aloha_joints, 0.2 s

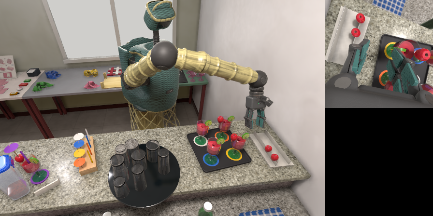R joints 128 6 59 91 -74 -72 100, 782 116 1293, 34 -18 -92, -43 -90 1, 51. Torso joints 809. Base. Camera 1095 -667 1954, -66 44 -61, 57 82 -2
[2.230, 0.109, 1.023, 1.590, -1.286, -1.251, 1.743, 0.45, 0.809, 0.000, 0.000, 0.000]

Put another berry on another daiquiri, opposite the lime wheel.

[2.165, 0.046, 1.006, 1.467, -1.299, -1.236, 1.723, 0.45, 0.809, 0.000, 0.000, 0.000]
